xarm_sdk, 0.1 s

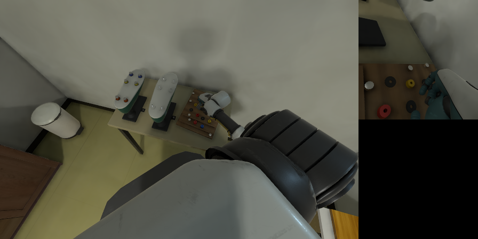R 388 -433 31, 0 0 -100, 98 -19 0, 18, tips 17 24 106, 17 70 108, 6 43 74, -10 40 66, -22 39 60. Base. Head -33 61. Camera 45 -41 785, 40 -26 -88, -54 -84 0
arm.set_servo_cartesian([388.0, -433.0, 31.1, -179.9, -0.3, 78.9])
arm.set_gripper_position(159)
arm.move_thumb(16.7, 23.6, 106.5)
arm.move_index(17.1, 70.0, 107.7)
arm.move_middle(6.1, 43.2, 74.5)
arm.move_ring(-9.9, 40.0, 66.3)
arm.move_little(-21.6, 39.3, 60.0)
base.move(0.0, 0.0, 0.0)
head.move(-33.0, 61.1)

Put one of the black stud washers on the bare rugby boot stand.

arm.set_servo_cartesian([387.9, -433.9, 24.8, -179.9, -0.2, 78.9])
arm.set_gripper_position(163)
arm.move_thumb(17.0, 23.1, 106.2)
arm.move_index(16.7, 69.9, 108.2)
arm.move_middle(6.1, 43.7, 74.4)
arm.move_ring(-10.0, 40.3, 65.9)
arm.move_little(-20.9, 39.1, 59.9)
base.move(0.1, 0.0, 0.0)
